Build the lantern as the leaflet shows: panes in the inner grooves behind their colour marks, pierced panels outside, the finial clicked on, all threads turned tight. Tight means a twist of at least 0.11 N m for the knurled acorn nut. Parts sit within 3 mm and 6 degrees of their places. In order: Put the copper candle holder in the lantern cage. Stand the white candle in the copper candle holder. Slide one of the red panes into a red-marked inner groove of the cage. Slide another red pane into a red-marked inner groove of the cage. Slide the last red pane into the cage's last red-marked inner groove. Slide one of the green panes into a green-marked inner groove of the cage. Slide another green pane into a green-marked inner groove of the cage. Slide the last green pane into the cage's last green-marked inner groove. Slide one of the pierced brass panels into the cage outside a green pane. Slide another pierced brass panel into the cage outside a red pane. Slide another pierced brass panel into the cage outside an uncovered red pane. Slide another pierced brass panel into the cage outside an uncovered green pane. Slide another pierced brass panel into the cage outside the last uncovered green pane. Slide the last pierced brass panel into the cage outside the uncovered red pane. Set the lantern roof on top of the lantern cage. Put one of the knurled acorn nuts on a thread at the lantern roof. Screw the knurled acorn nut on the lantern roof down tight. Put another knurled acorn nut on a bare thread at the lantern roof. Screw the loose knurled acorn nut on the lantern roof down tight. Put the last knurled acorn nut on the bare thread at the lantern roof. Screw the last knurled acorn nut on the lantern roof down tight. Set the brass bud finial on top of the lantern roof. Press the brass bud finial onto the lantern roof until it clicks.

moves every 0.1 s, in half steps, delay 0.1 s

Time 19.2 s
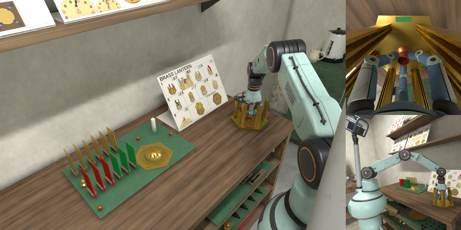C535 R589684511500600499525501597027t500479646i518510646m480511646e585576438

Rt500495500m497502500
Rt500498500m499501500
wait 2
R500498500
R500486500
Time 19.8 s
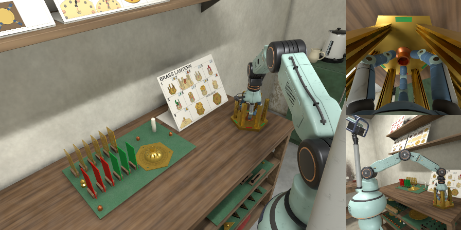C535 R589684511500600499525501597037t500473646i523513646m477514646e585576438

R500472500
R500454500
R499438498
R499428498
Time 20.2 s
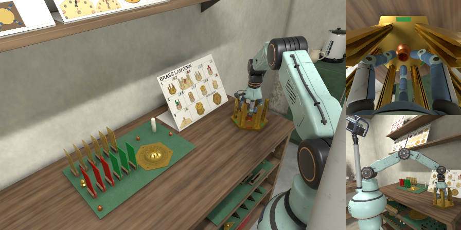C535 R589677511500600499525501597037t500473646i523513646m477514646e585570435

R500424500
R498420501t500504499i496498499m505497499
R491416500498498501500t500500501i501501500m500499500
R470428496501494502500t500503499i496498499m504497499
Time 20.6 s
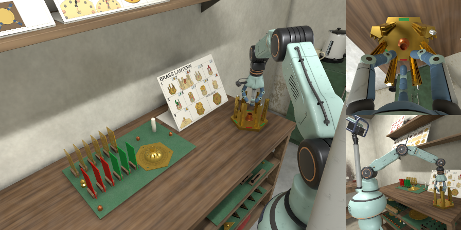C535 R589662511500600499525501597035t500474646i522513646m478513646e585563432

R442446493501488502500t500499501i501501501m498501501
R418466488501482502500t500499500
R403482488503478503500
R396494487506476504500m499501500
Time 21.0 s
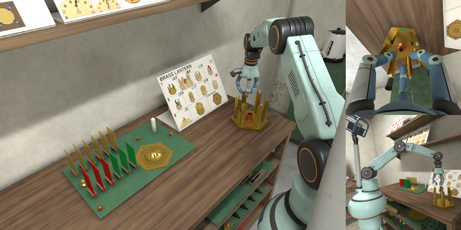C535 R578649510499600500516500599034t500475647i522513646m478512647e579556428

R396500487504476505500
R393502486504476505500
R393504486506476504500
R395502485505476502500
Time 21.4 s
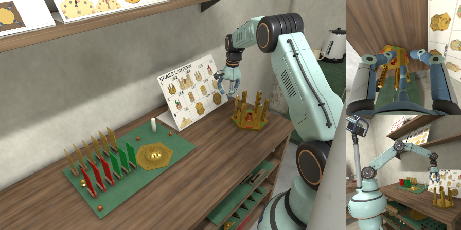C535 R554648507496600503498497600036t500474647i522513647m477513647e569553425

R394500488505476502500
R394502488506476504500
R396504487506476504500
R395502485506476504500
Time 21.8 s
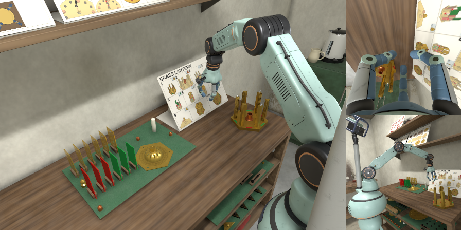C535 R531649504494600507480492598036t500474647i522513647m477513647e559554422

R396502487505476502500
R393502486507476501500
R396502487508476503500
R393502486508476503500
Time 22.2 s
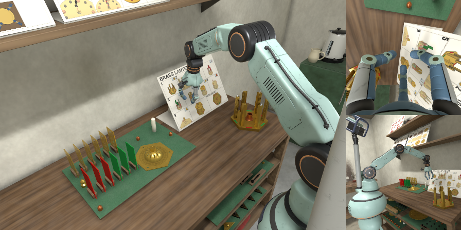C535 R508649501491599510463487592036t500474647i522513647m477513647e549557420

R393502486507476501500
R393502486507476501500
R396504487507478501500
R401512489507478501500
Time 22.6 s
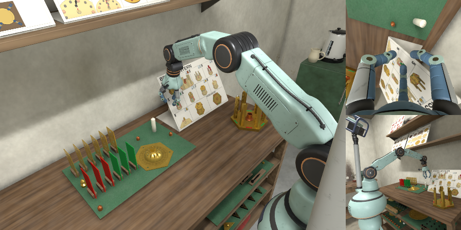C535 R484650497488598513447483583036t500474647i522513647m477513647e538565419

R410526489507480501500
R435546491505486502500
R459560496503490503500
R480552500
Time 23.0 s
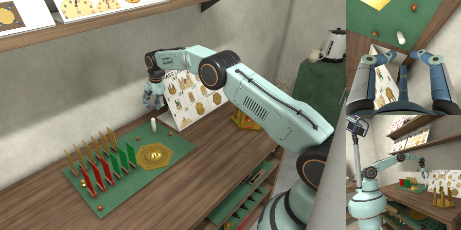C535 R464657495486598516435479573036t500474647i522513647m477513647e527581419

R494534501
R498516501
R500506500
hold
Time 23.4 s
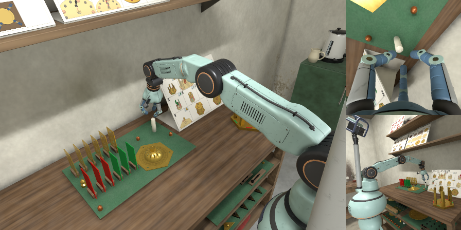C535 R463664495485597516434478572036t500474647i522513647m477513647e526584419

hold
R502508495502500499500
R504518489
R503526492
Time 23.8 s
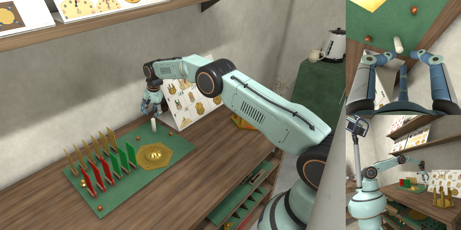C535 R463665494485597517434477572036t500474647i522513647m477513647e526583419

R501530497
R500532500
R499532498t500505500i496497500m504497500
R501528497
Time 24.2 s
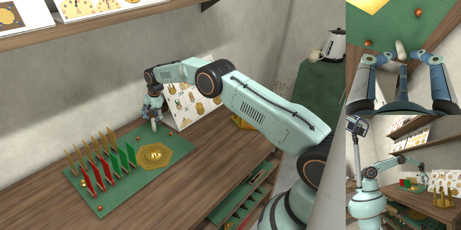C535 R463671493485597517434477572036t500474647i522513647m477513647e526584419

R500522500t500505500i496497500m504498500
Rt500505500i495498500m505498500
R500504500t500505500i495498500m505498500
Rt500505500i495498500m505497500
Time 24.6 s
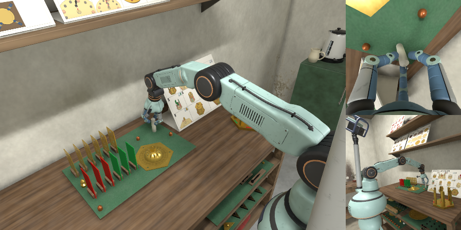C535 R463676493485597517434477572024t500480647i518510647m482510647e526587419

Rt500505500i495497500m505497500
Rt500502499i497498498m504498498
Rt500506497i492495495m509494495
Rt500510495i487492492m514492492
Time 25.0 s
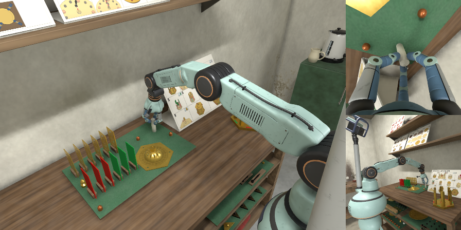C535 R463676493485597517434477572018t500483647i515509647m485509647e526587419

R500498500t500511494i486492492m514492492
R500486500t500509495i489494494m511493493
R500474500t500507497i491496496m509494495
R500470500
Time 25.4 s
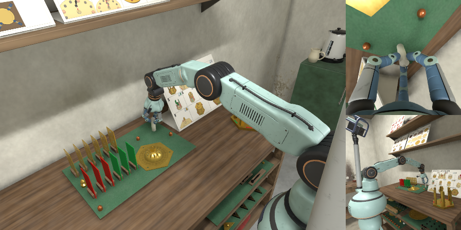C535 R463674493485597517434477572016t500484646i514508646m486509646e526586419

R500472500
R500482500
hold
hold
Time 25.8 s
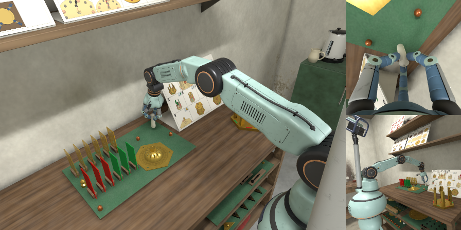C535 R463669493485597517434477572017t500484647i514508646m485509646e526583418

hold
R511494500500498500500
R525488498499494498500
R545476498499488498500
R565466498498482496500
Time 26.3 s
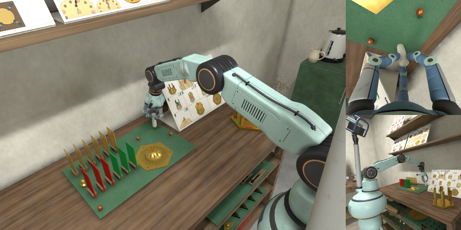C535 R466668493485598516433478571017t500484647i514508646m485509646e528580418

R582456499498478496500
R591454499498476496500t500509495i489495494m510493494
R597458501498476496500t500510495i487494494m512492494
R598462505496476495500t500511495i487494493m513492493
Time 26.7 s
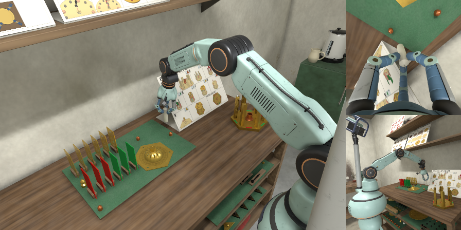C535 R482659493484598514422479559017t500484646i514508646m485509646e537564417

R600466508496474495500
R599470511498474496500
R600474515498476496500
R600478519497476497500
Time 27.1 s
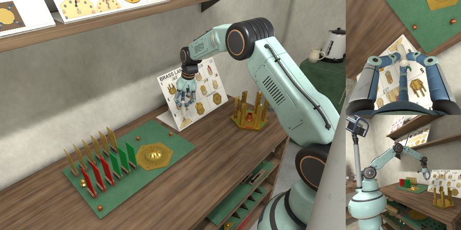C535 R504652494484598510412482543016t500484646i514508646m485509646e549553417

R600480519497476497500
R601480521498476496500
R601480521498476496500
R600482519497476499500
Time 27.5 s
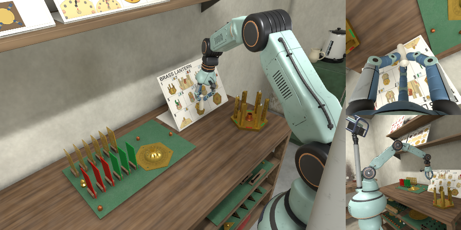C535 R527647499484599506405483526016t500484646i514508646m485509646e560549419

R601482521497476499500
R599480522499476498500
R601482521499474498500
R601482521497474499500
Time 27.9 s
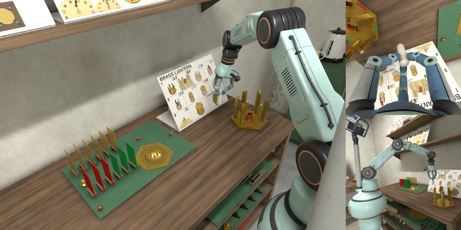C535 R549642503484599502402484508016t500484646i514508646m485509646e570549422

R601482521497476499500
R599480522499476498500t500509496i490494495m511493494
R597482521500476500500t500510495i488494494m512492493
R593482518498478501500t500509496i490495495m511493494
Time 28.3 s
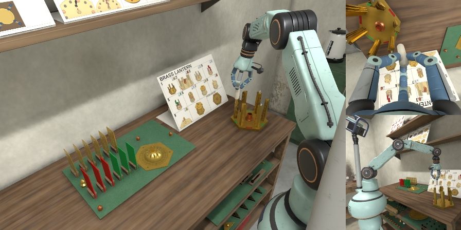C535 R574638508485599497402484487016t500484646i514508646m485509646e583553426

R579490516498482501500t500507496i492496496m509495495
R558498514500486500500
R532510508500492500500
R514518502499496498500t500507497m509494496
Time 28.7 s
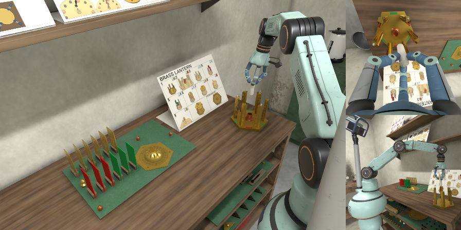C535 R588636511484599495405483475017t500484646i514508646m485509646e589558429

R504512500
hold
hold
R500512500
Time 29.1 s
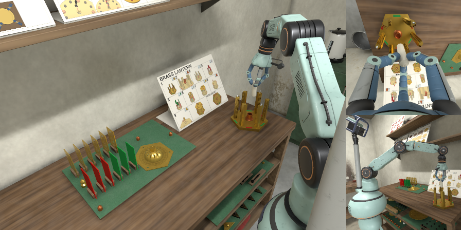C535 R590638511485599494405484474017t500484646i514508646m485508646e590559430

R498524501501500502500
R498542501
R499554498501500502500
R499560498501500502500
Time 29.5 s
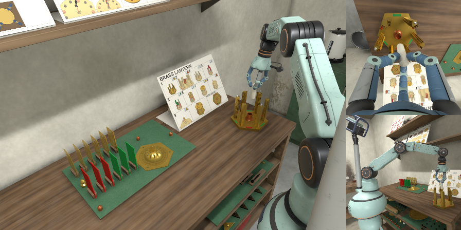C535 R590644511484599494405483473017t500484646i514508646m485508646e590561431

R499560498501500502500
R499560498501500502500
R499558498
R500546500
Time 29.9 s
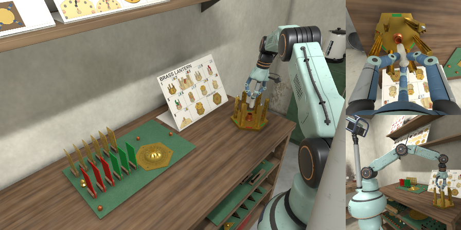C535 R590657511483598495405482473017t500484646i514508646m485508646e591565433

R498530501
R500514500
R500504500
hold
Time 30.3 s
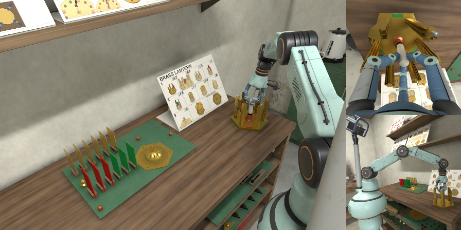C535 R590664511483598495405482473017t500484646i514508646m485508646e591569435

hold
R500502500
R501506502501500502500
R501508502
R501508502
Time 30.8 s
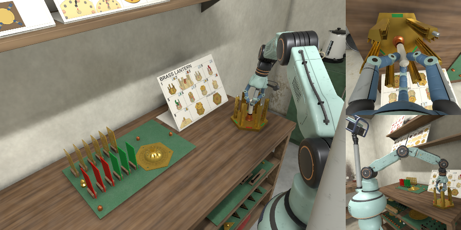C535 R590665511482598495405482473017t500484646i514508646m485508646e591569435

R500506500
R500506500
R500506500
R500508500
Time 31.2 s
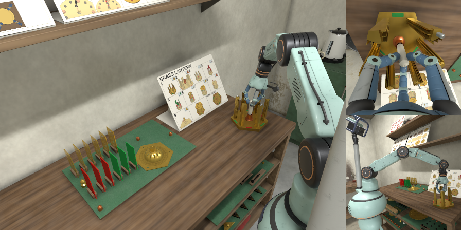C535 R590666511482598495405481473017t500484646i514508646m485508646e591570435

R500508500
R500506500i492495496m510495495
R500506500
R500506500
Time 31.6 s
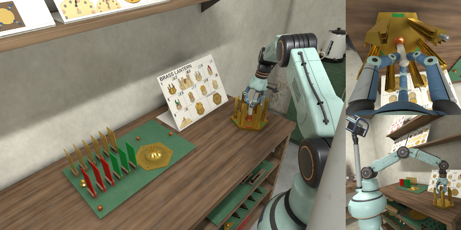C535 R590668511482598495405481473017t500484646i514508646m485509646e591571435

R500506500
R500506500
R500506500
R500506500
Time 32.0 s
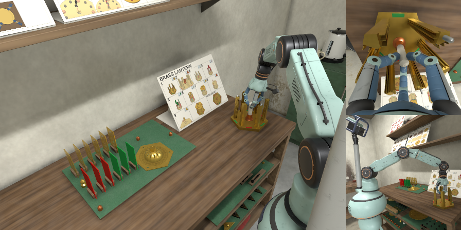C535 R590670511482598495405481473017t500484646i514508646m485509646e591572436

R500506500
R500506500
R500504500
R500502500
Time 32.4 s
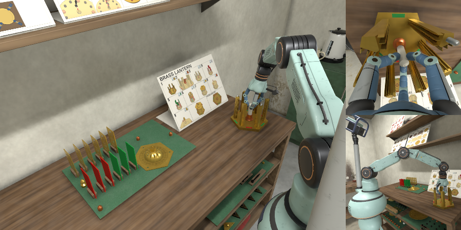C535 R590671511482598495405481473017t500484646i514508646m485509646e591572436

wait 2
Rt500504498i496498498m505497498
Rt500499500i499500500m501500500
R500502500t500498500i502501500m498501500
Rt500496500i503502500m496502500
Rt500496500i503502500
Ri503502500
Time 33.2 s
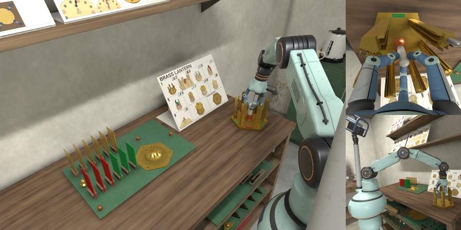C535 R590671511482598495405481473021t500481646i516509646m483510646e591572436

hold
Rt500499500i502501500m499501500
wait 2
R500492500m499500500
R500480500
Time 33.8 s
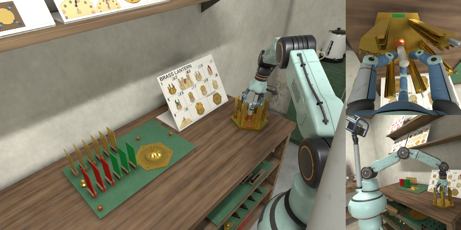C535 R590671511482598495405481473029t500478646i520511646m481512646e591572436

R500460500t500504500i496498500m504497500
R500434500
R500428500t500504500i496498500
R500436500i497499499m503498499
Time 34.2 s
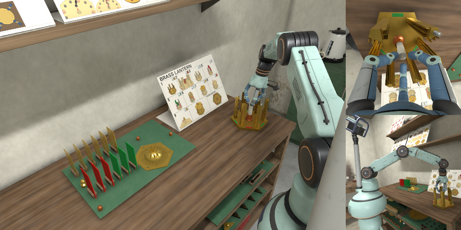C535 R590662511482598495405481473023t500481646i517510646m483510647e591568434

R494456496t500505498i493496497m507496497
R482476488500498500500t500501499i498499499m503499499
R462488478502496499500t500504498i494496497m506497497
R437492462502494499500t500499501i501500501m499500501
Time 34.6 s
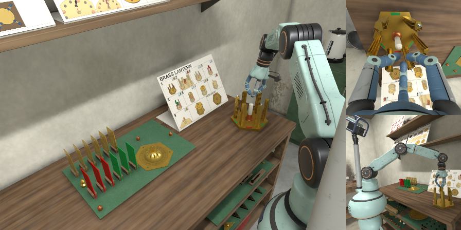C535 R588652510482598496406482473012t500485645i512507645m488507645e590562431

R419494450504494498500t500503499i496498498m504498498
R410498445504494498500t500507497i492496496m508495496
R409498442502492499500t500498501i504502502m496502502
R407500443502492499500t500495503
